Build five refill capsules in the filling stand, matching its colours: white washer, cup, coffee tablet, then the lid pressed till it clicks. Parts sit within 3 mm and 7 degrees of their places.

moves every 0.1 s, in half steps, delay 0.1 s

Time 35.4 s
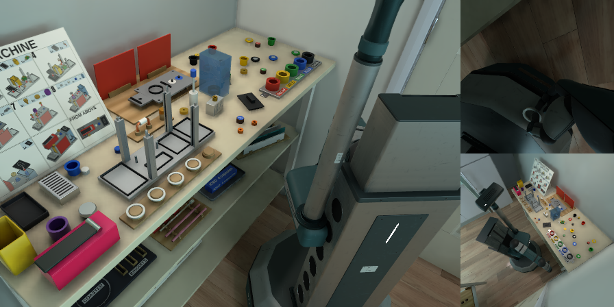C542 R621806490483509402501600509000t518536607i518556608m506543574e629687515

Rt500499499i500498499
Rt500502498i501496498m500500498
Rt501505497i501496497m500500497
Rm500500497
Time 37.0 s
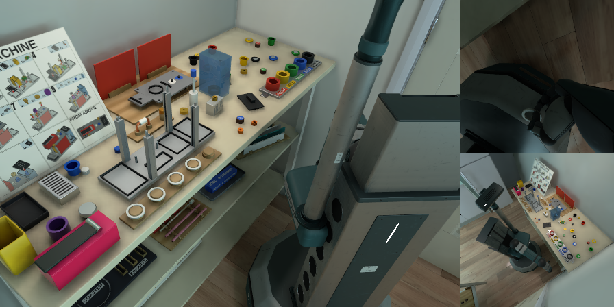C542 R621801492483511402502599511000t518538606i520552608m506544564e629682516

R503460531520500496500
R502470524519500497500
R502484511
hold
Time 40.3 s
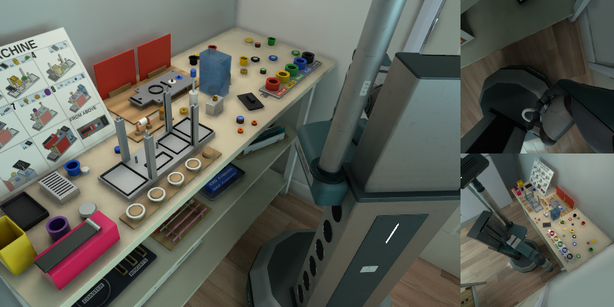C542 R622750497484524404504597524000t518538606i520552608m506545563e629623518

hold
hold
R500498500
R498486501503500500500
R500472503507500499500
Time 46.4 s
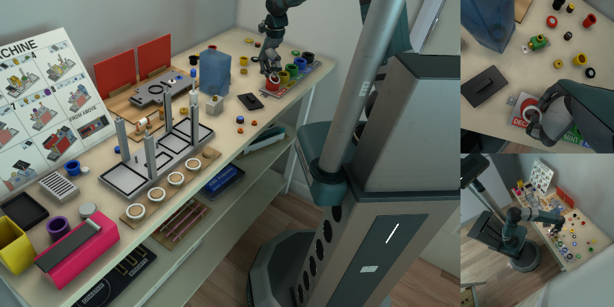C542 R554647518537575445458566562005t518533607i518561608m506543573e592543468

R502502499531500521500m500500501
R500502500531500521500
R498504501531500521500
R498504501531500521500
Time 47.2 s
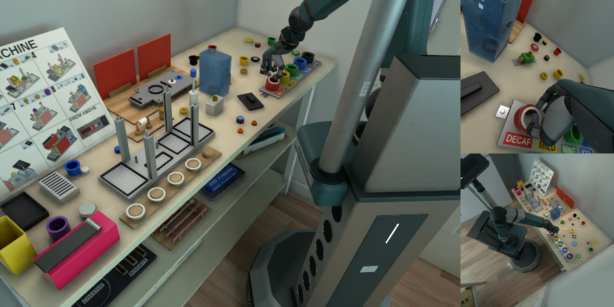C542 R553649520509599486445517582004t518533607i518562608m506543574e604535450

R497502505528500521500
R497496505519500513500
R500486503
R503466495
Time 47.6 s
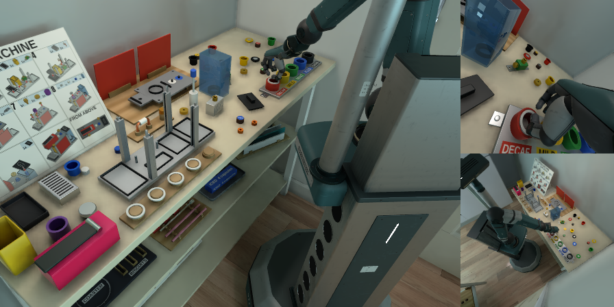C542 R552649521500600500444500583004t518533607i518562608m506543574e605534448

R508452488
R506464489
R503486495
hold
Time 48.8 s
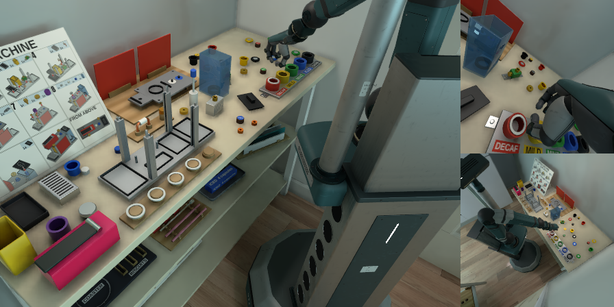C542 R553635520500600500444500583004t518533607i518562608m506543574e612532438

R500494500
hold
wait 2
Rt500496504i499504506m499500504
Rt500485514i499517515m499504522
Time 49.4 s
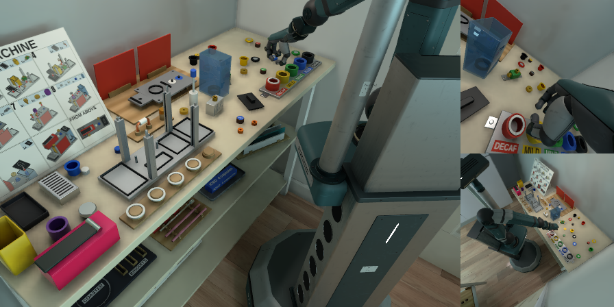C542 R553635520500600500444500583004t518533607i518562608m506543574e613532437

Rt499469518i501532517m498527544
Rt500464513i503537510m499552546
Rt499469503i505523502m500554528
Rt498483498i505511499m502540508
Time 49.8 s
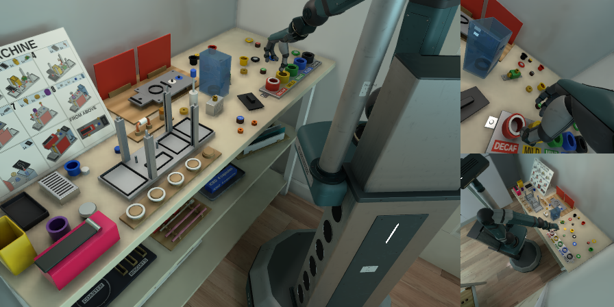C542 R553635520500600500444500583073t517500626i519598626m504577623e613532437

Rt498492498i504505499m502520500
hold
hold
R491494487500496500500t500510501i500494501m500494500
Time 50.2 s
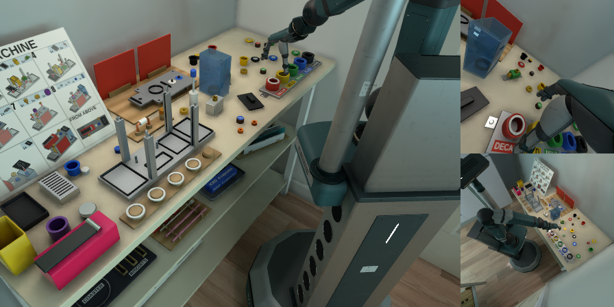C542 R553635520500600500444500583096t515488623i524605625m506606626e613532437

R481490466500492500500t500512502i500488501m500488500
R466482439500484500500t500514501i500489500
R454476419500476500500t500512500m500489500
R446472407500470500500t500510500i500493499m500488500
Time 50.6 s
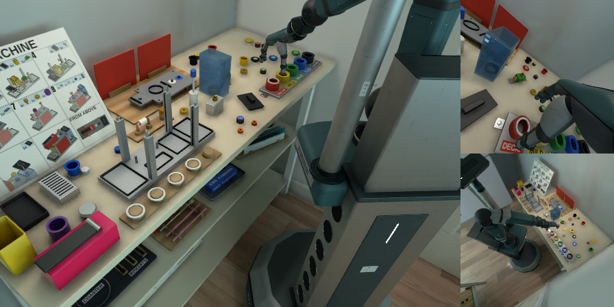C542 R549633513500600500439500579081t515499625i523593627m506596625e615532434

R442470399500468500500t500510500i500489500m500488500
R441470395497468500500t500505500m500495500
R441470395497468500500t500503500i500496500m500495500
R440470396498466501500t500500499m500498500
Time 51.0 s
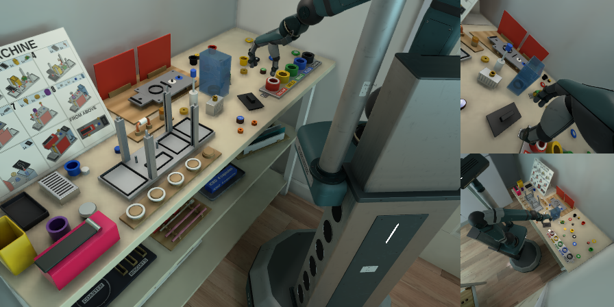C542 R537626492500600501422500562057t516511625i524582626m506584626e624533427

R440470393498466501500t500504500i500499500m500496500
R439468392498466501500t500501500m500499500
R439470392498466501500t500505500i500496500m500497499
R439470392497466500500t499500500i500499500m500500499
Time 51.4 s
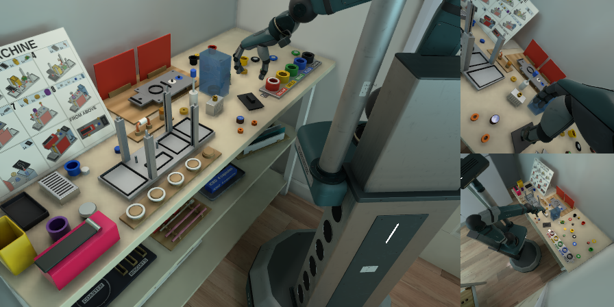C542 R527620475500600501410500545053t516513624i524581626m506581626e627533428

R440470391497468500500
R441470392498468501500
R441470392498470501500m500500501
R441470392498470501500t500499500
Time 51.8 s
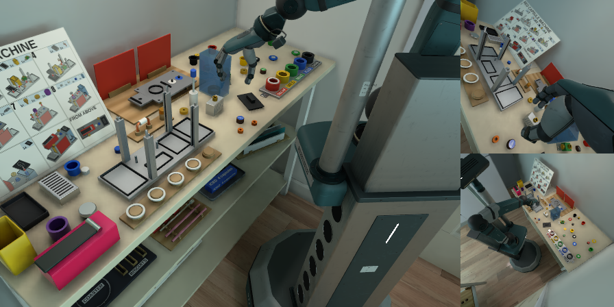C542 R515614455500600501403500523052t515514624i524580626m506581625e625533431

R443474391498472501500
R443488391498474501500
R445508397497476500500
R454542413500480500500
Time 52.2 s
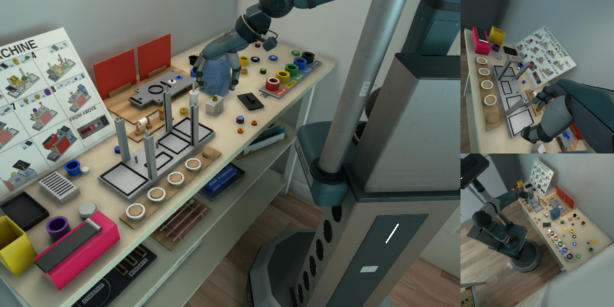C542 R502610432500600500400500501052t515513624i524580626m506581626e614532434

R466574429498484501500
R474596446498488501500
R479608454498492501500
R480608459498492501500
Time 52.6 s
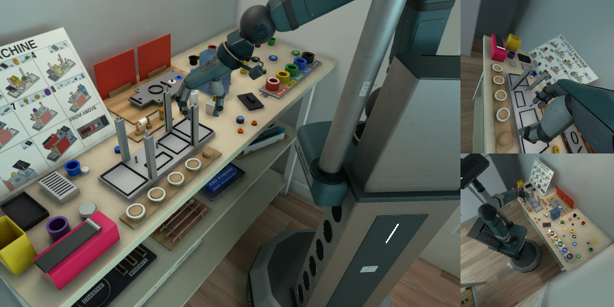C542 R496622420500600501400500491052t515513624i524580626m506581626e604533433

R483602465500494500500
R486580472500494500500
R492556481
R497526490
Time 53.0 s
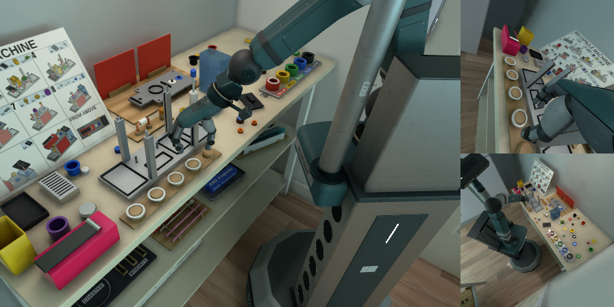C542 R492643414501600500401501486052t515513624i524580626m506580626e589536431

hold
hold
R502500499
R502502499
R502512499
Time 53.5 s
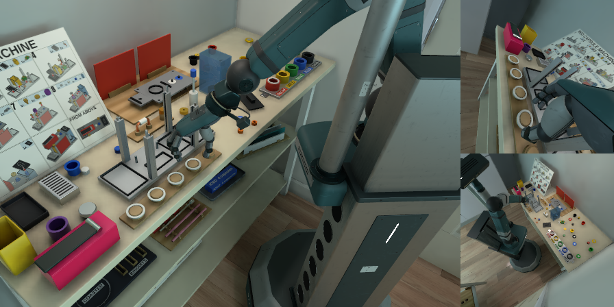C542 R491646412500600500401500486052t515513624i524580626m506580626e587537430

R504522499
R503528497500500500500
R502526499
R500518500
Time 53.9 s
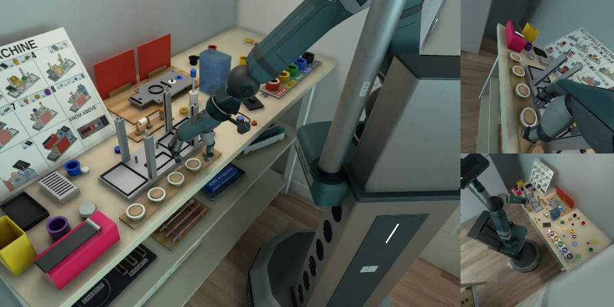C542 R492650412500600500401500486052t515513624i524580626m506580626e584538430

R500510500
R500504500
hold
hold
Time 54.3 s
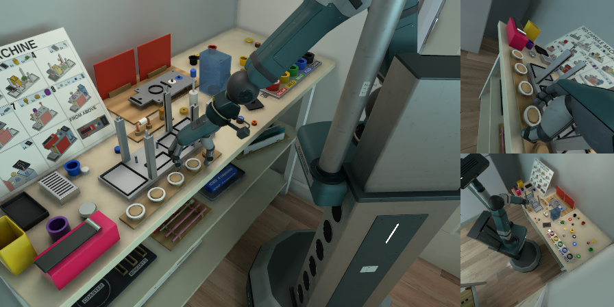C542 R492653412500600500401500486052t515513624i524580626m506580626e583539429

Rt500512500i500488500m500488500
hold
Rt500508500i500493500m500492500
Rt501503499i500499499m500498499
Rt501508498i500498499m500497498
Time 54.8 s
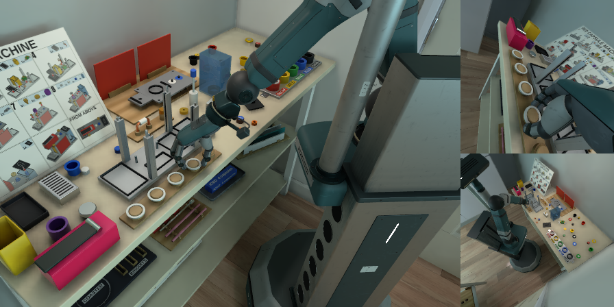C542 R492653412500600500401500486036t515520625i524571626m506572626e583539429

Rt501513497i499495498m500494497
R501492502i499495499
R503478503t500512498i499494499m500493498
R508452509
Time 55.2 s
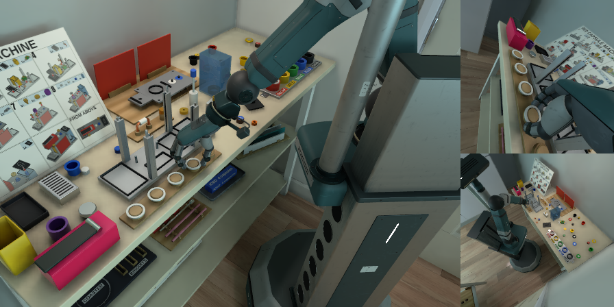C542 R492652412500600500401500486034t515522624i524571625m506572625e583539429

R516426518500504500500
R523406527500506500500
R527396532500506500500
R527392535500508500500
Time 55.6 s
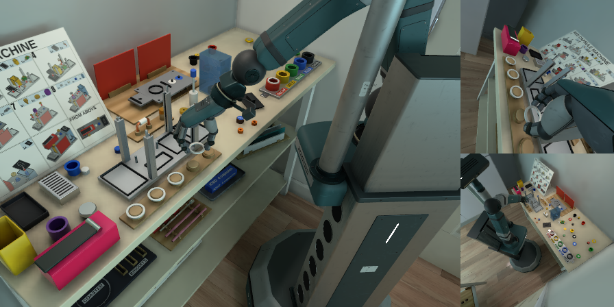C542 R495636416500600500401500488034t515522624i524571625m506571625e599534432

R527392537500508500500
R535410547502510499500
R545442559502514499500
R554476575500518497500
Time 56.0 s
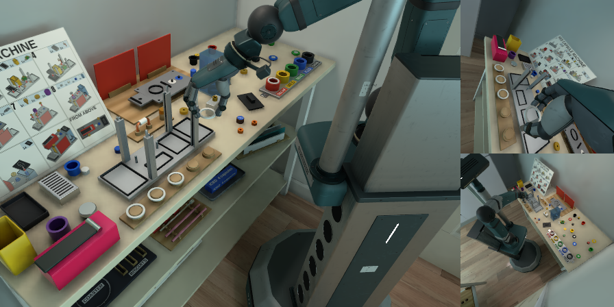C542 R502616424500600500400500495034t515522624i524571625m506571625e615532434

R563500588500522497500
R567514596501526492500
R566520599500528484500
R565520600497530479500
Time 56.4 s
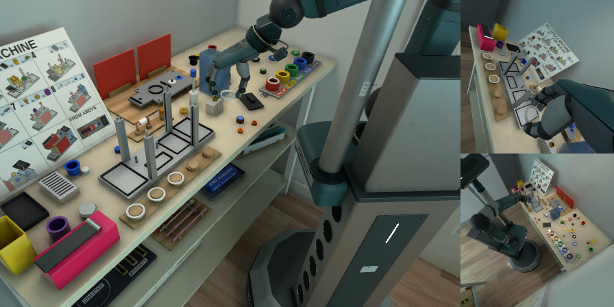C542 R513615439502600499400502509034t515522624i524571625m506571625e625533433

R565522603497532479500
R564520606497534481500
R566520607497536484500
R566520607497538490500
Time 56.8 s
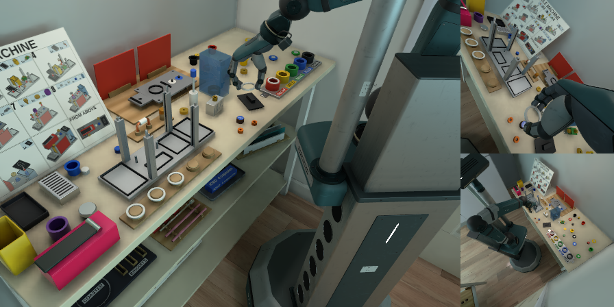C542 R527619457514599495406515530034t515522624i524571625m506571625e628533430

R567520609498538494500
R568520610500538497500
R568520610503538500500
R569520607505538503500
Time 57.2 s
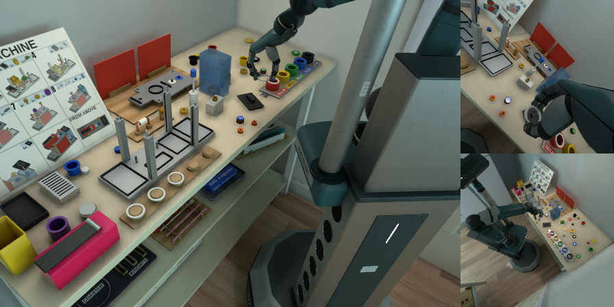C542 R542623480516598488420520556034t515522624i524571625m506571625e626533426

R569520604508538506500
R567520606512536511500
R567520603516534513500
R567520603518532511500
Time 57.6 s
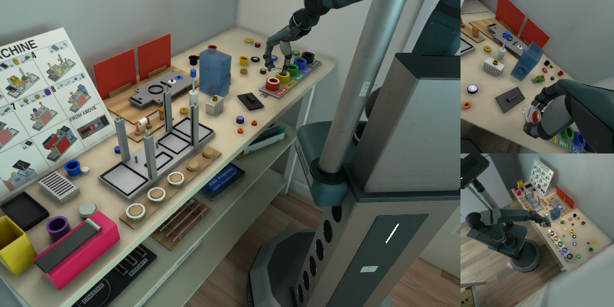C542 R554627499507599490437513576034t515522624i524571625m506571625e623533424

R567520603516532510500
R564520606514530507500
R564520608510528502500
R563520610506528500500
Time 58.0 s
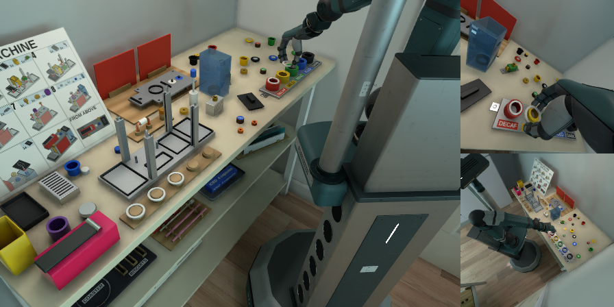C542 R564630517500600498452502588034t515522624i524571625m506571625e618533428

R563520610503526500500
R563520610502524499500
R561520608502522499500
R559522608502520499500
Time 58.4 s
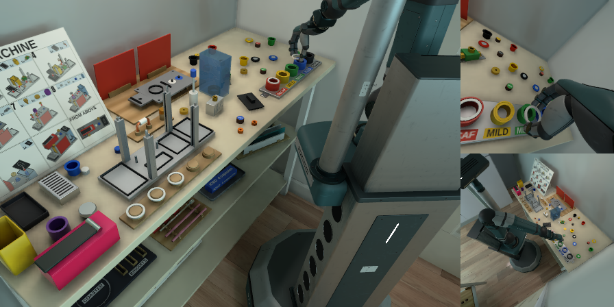C542 R577634541500600499471501596034t515522624i524571625m506571625e611533447

R557522609503518500500
R556522608503516500500
R554524606502514499500
R547526589502512499500
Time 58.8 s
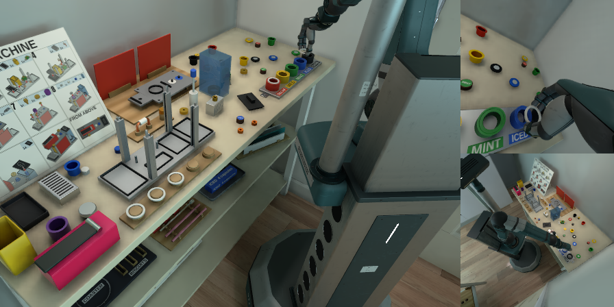C542 R587638560500600499482501598034t515522624i524571625m506571625e610536460

R535526565503508500500
R520518538503506500500
R510510518
hold
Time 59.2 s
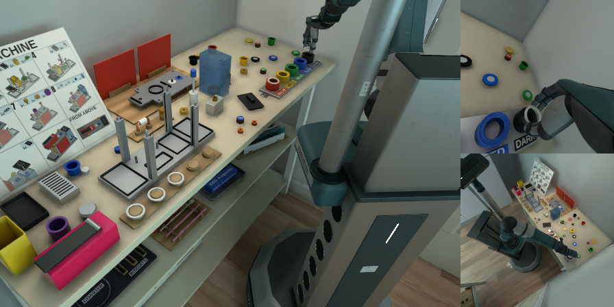C542 R594642573500600500488500599034t515522624i524571625m506571625e610541472

hold
hold
R500510497
R500520497
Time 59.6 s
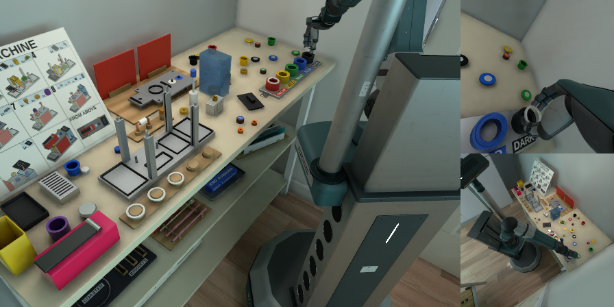C542 R594643574500600500488500599034t515522624i524571625m506571625e610542473

R499520498
R500512500t500510498i500496499m500496499
Rt500503500i500499500m500499500
Rt500499500i500501500m500501500
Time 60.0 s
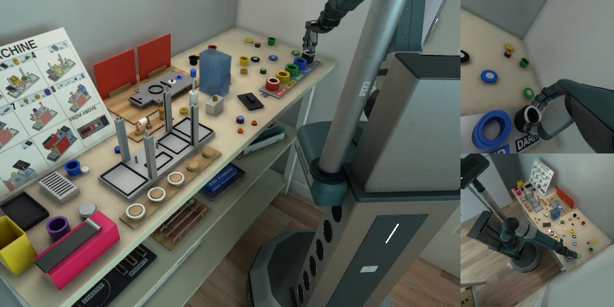C542 R594646574500600500488500599034t515522624i524571625m506572625e610542474

Rt500497500i500503500m500503500
Rt500497500i500504500m500503500
hold
hold
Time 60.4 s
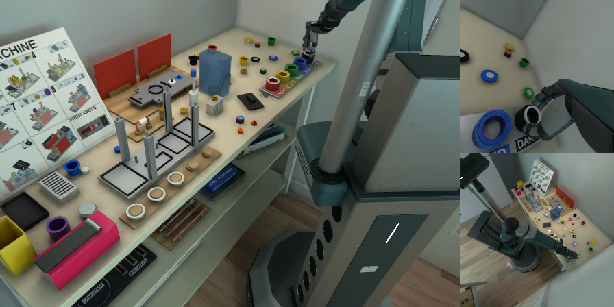C542 R594646574500600500488500599040t515519624i524574625m506574625e610542474

Ri500501500m500501500
R499498498t501495500i500505500m500505500
R496488495500498500500t501494500i500506500m500506500
R492474488
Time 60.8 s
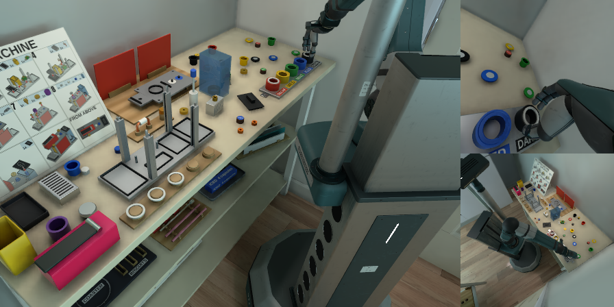C542 R594646573500600500488500599047t515516624i524578625m506578625e610542474

R478464466500494500500t500497500i500503500m500503500
R463462442500490500500
R451466421500486500500
R443474409500484500500
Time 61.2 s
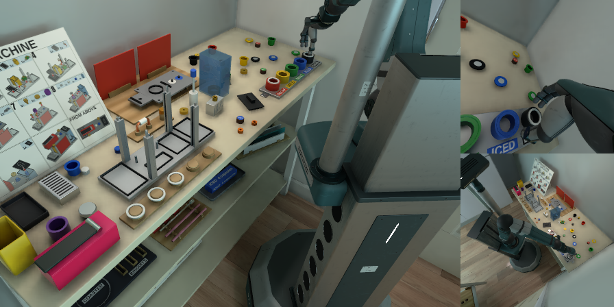C542 R587638563500600501482499598055t515512624i524582625m506582625e610537462

R439478407498482501500
R438480406497482500500
R436480404497480500500
R435478403498478501500
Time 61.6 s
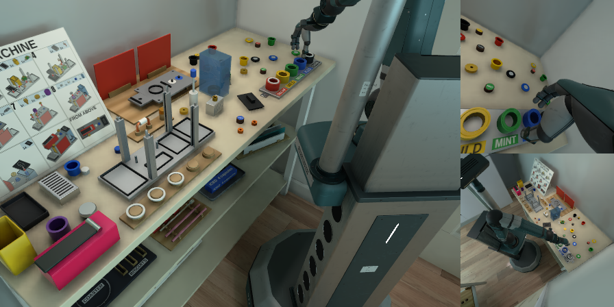C542 R577635546500600500471500596055t515512624i524582625m506582625e610534451

R435478403500476500500
R435480403498476501500
R433480404497474500500
R433478404497472500500
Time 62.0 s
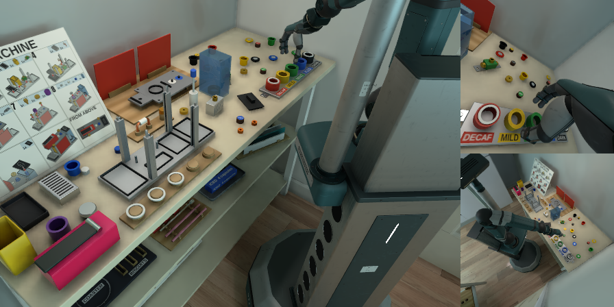C542 R563630525500600501453500588055t515512624i524582625m506582625e615532433

R435478403498472501500
R434478401498470501500
R432478400496468498500
R431478401493468495500
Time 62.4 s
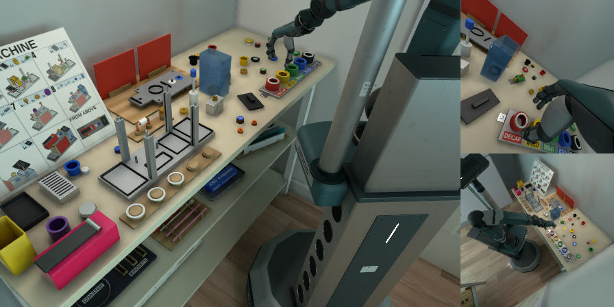C542 R551625506501600500435501576055t515512624i524582625m506582625e622533425

R432480403492468494500
R431478401492466494500
R431478398495466497500
R433478397496466498500
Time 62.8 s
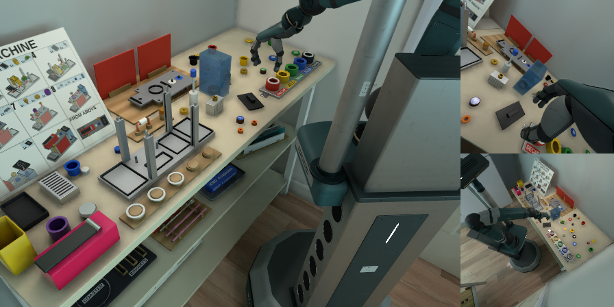C542 R540621489506600497421506561055t515512624i524582625m506582625e626533425

R433478397497466500500
R433478397498466501500
R434478396501466504500
R437478396501466507500
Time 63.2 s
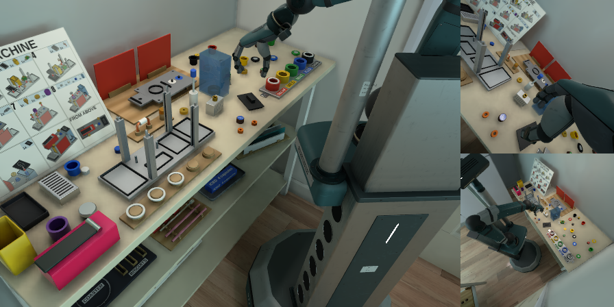C542 R526616468506600498408506538055t515512624i524582625m506582625e628533429

R437478396501468510500
R437478396501470510500
R437478396499470508500
R437478396498472504500
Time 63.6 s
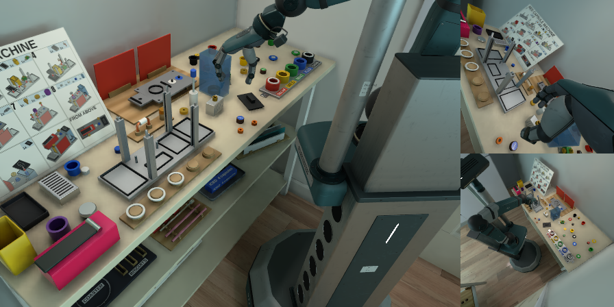C542 R515613451501600501402501519055t515512624i524582625m506582625e626533431

R435482397498474501500
R436484394498474501500
R436490394498474501500
R438496395498476501500
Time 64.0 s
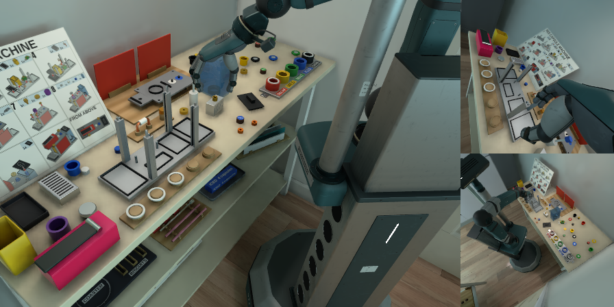C542 R500609429500600501400500498055t515512624i524582625m506582625e614532434

R437502396498478501500
R437502396498480501500
R438502395498480501500
R438502398498482501500
